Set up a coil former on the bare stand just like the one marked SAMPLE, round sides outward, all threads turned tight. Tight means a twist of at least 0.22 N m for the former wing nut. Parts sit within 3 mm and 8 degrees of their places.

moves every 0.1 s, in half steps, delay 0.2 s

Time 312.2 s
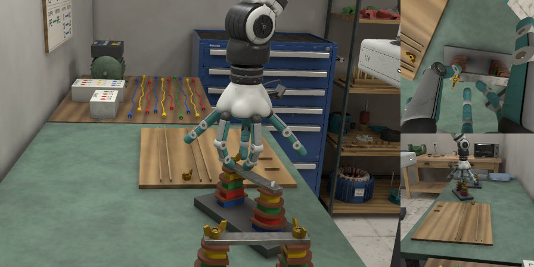C518 R522580468500600501477501403041t500468648i612464629m515521647r484522647l387463629e578438501

R495468503t500505498m499499500r501498500
R494480508t500504498m499498499r502498499
R493494514t500509496i497501503m495493497r506492497l502501502
R490500519t500501500i501500500m499499500r501499500l500501500
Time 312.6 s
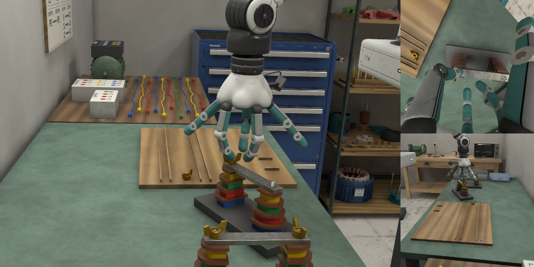C518 R522575469500600500477500403036t500474647i612464629m515521647r484521647l387463629e580436503

R491500523
R492498520t500505498i498500502m497496498r503495498l501500501
R495498513t500499501i500500499m500500501r500500501l499499499
R497498507t500501500m499499500r501499500
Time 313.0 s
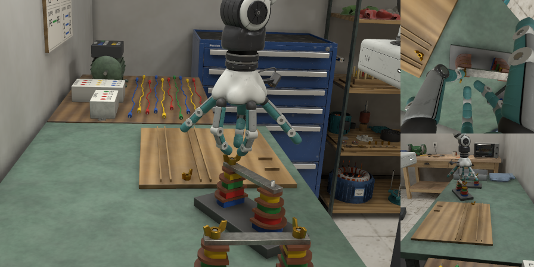C518 R520575472500600500477500403029t500477645i612464630m513518646r487518646l388464630e579435504

Rt500505498i499500501m497496498r503496498l502501502
Rt500499501i502499498m501501501r499502501l500500499
Rl499500499
R502498501500498500500i503499497
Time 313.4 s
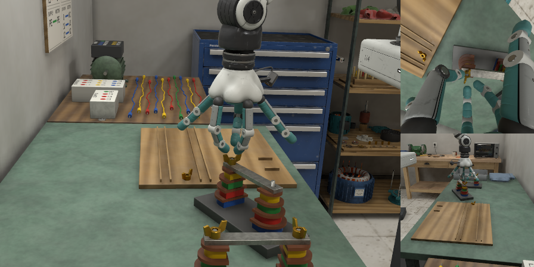C518 R519575474500600500477500403023t500480645i609465633m512516645r489516646l388464630e579436505

R502498501500494500500i503499497
R502498501498488500500l497499497
R501498504498480500500i503499497
R501498504500474500500
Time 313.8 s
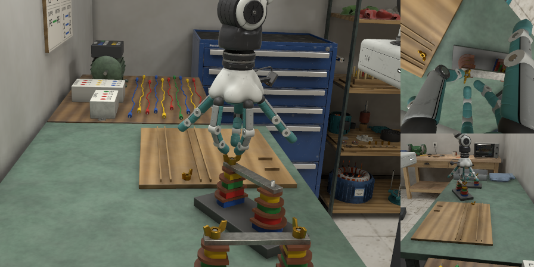C518 R519575474500600500479500402028t500478646i610464632m513518647r487518647l389464631e579436505

R502498501500468500500i503499497
R502498501500466500500
R502498501500470500500
R500498502500476500500
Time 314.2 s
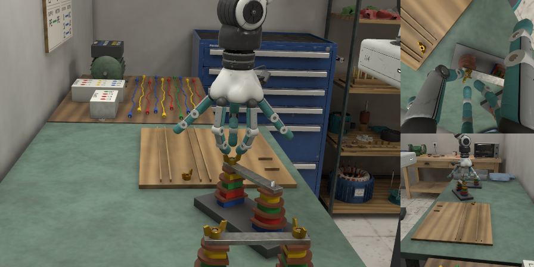C518 R519575474500600500499500400029t500478646i611464631m513518647r487518647l389464631e579436505

R500498502500484500500
R503498503500492500500
hold
hold
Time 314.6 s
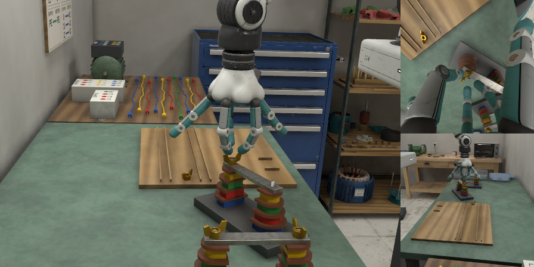C518 R518575474500600500517500402029t500478646i611464631m513518647r487518647l389464631e579436505

R500498502
hold
R500500502
R502508501
R502516501
R502520501
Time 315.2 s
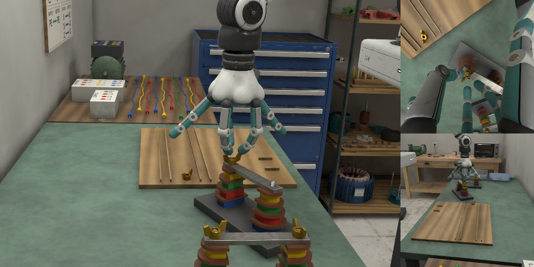C518 R518575474500600500518500402029t500478646i611464631m513518647r487518647l389464631e579436505

R502522501
R503518503
R501512504t500501500m499498500r501498500l498499498
Rt500505500m497496500r503495500
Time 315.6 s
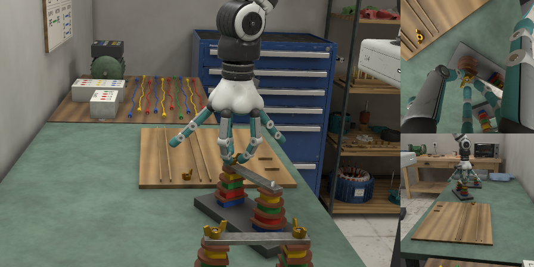C518 R519580474501600500518500402029t500478646i611464631m513518647r487518647l389464631e576438504

R502500501m497496500
Rt500505500m497496500r504495499
R502498501t500505500m497496500r504495499
Rt500505500m497496500r503495500
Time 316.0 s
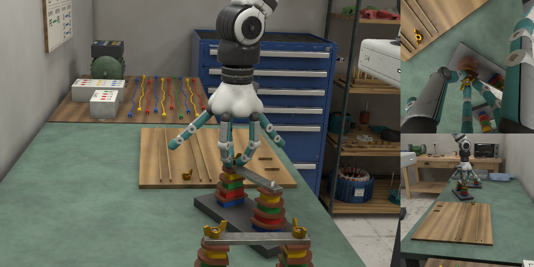C518 R519581474500600500518500402020t500482646i611464631m511515647r490514647l387463629e575439503

Rt500505500m497495500r500500499
Rt500500499m498497500
Rt500505497i501500499m497496497r504495497l501500500
Rt500509495i498501502m496494495r506492496l503501503
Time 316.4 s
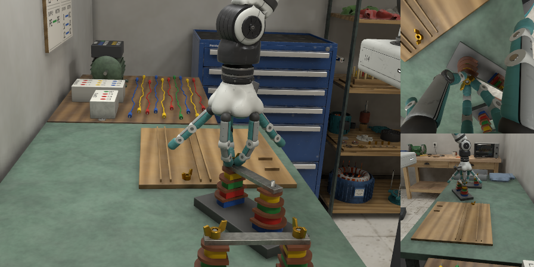C518 R519581474500600500518500402014t500485648i611464631m508511648r490513647l387463629e575439503

R500500502500504502500t500512494i495502504m494492494r508490495l506502506
R500500502500526502500t500508496i493502506m496494496r505494497l507502506
R502500501500550500500i494502505r505493496l507502505
R502500501500566500500i494502505r504493496l506502504
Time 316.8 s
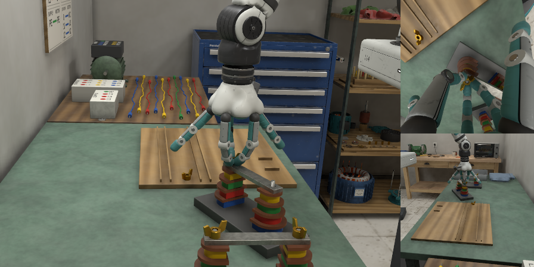C518 R519581474500600500514500401011t500486646i607465634m508511647r492512647l392465634e575439503

R503500503500574500500t500509495m494494495r503492496l505502503
R503500503500578500500t500510494m492494494r503491495l506502504
R503500503500580500500t500511494r503490495l506502504
R503500503500584500500t500510494l507502504
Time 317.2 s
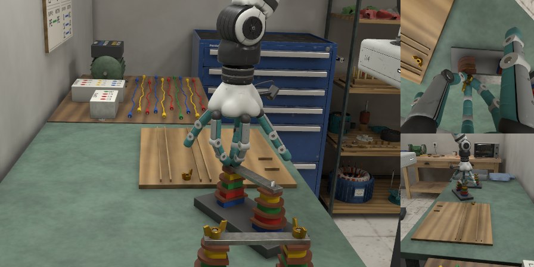C518 R518581474500600500464500407011t500486646i601467639m509510647r493512647l400467639e575439503

R502500501498586500500l504502502
R502500501498588500500m491493495l503501501
R503500503500590500500m491494495r502489495l503501501
R503500503500590500500i499500501r499487495l503501502
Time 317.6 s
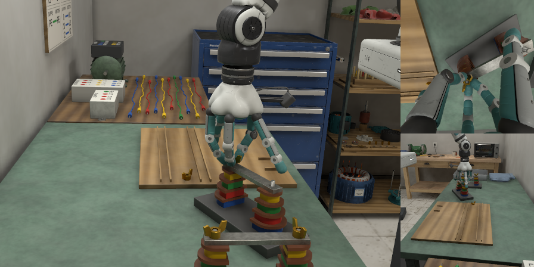C518 R518581474500600500416500446011t500486646i601467640m509510646r494513647l407470644e575439503

R503500503500592500500r497485495
R503500503500594498500t501511494m492495495r494483494
R501500504500596498500m491495495r502489495l501500500
R503500505500596500500r504491495l500500499
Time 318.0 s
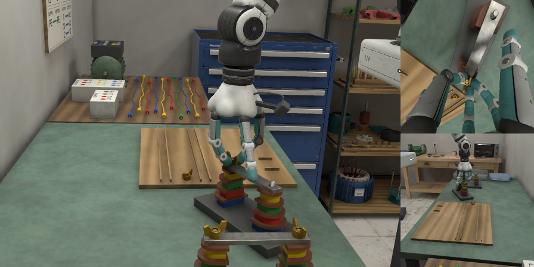C518 R518581473499600500401499513011t500487646i599468641m508509646r496513646l410471645e575439503

R505500503500596500500
R503500503500598500500t501510494l500501500
R503500503500592500500
R503500503500558500500t501510494m489497495l501500500
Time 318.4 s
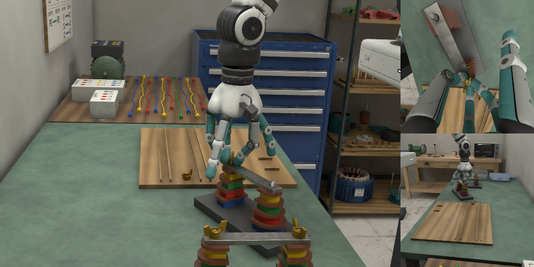C518 R518581474500600500435500576011t500487646i598468641m510509646r498514646l411471645e575439503

hold
R505500505500504500500
hold
Rt501510495m488498496
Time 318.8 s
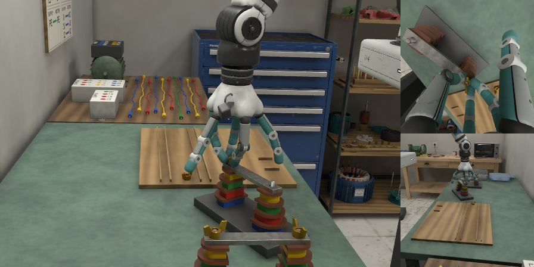C518 R518582474500600500465500594011t500487646i598468641m510508646r499515646l412471645e575439503

R505498503500504498500
R505496503500524498500t501510495m487499495r501489495
R505496505500546500500
R505494505500556500500
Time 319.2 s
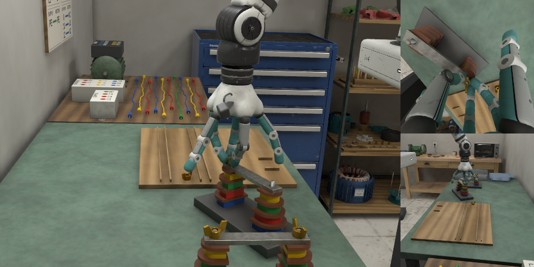C518 R518581473500600500469500595011t500487646i598468641m510508646r499515646l412471645e575439503

R505494503500558500500
R505496503500560500500t501510494m486498494r499488495
R502496501500556500500t501511494m491493495r496486496
R500496502500536500500t501511494m494491495r492486498
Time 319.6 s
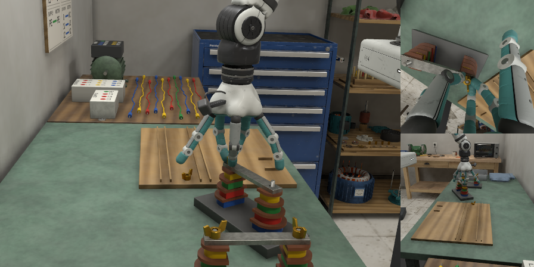C518 R519581474500600500510500600014t500486647i598468641m510510647r503516645l412471645e575439503

Rm491493495r494486497
hold
hold
R500496502500478502500t500506497m495497497r500494498
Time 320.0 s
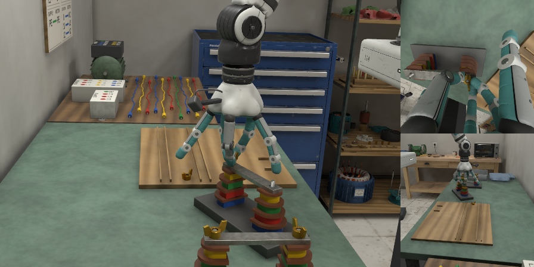C518 R519581474501600500530500595014t500485647i598468641m512508647r504516645l412471645e575439503

R500496502500454502500t500499500i501500500m499500500r500499500
R500498500500444500500m500501500r500501500
R500498502500446500500t500499500m500501500
R503494503500468500500t500499500m500502500r500501499
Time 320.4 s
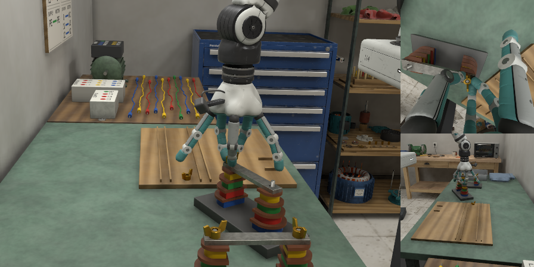C518 R519581474500600500507500600016t500484647i598468641m513508647r502516646l412471645e576439503

R503490503500490500500t500498500m500502500r499501500l498499499
R502486501t500496500i502499499m501505500r496503500l496499498
R502480501t500497500i507498495m500505500r494502501l489497495
R502468501i509497493m499505500r491499501l483495490
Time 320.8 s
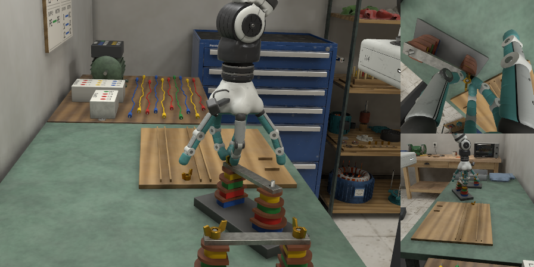C518 R519580474500600500487500599019t500483647i598468641m514510647r501518646l411471644e576438504

R500464502i510497492m498503500r492497501
R500474502r494497500l489496491
Ri505498495r496498500l492497493
Ri503499497
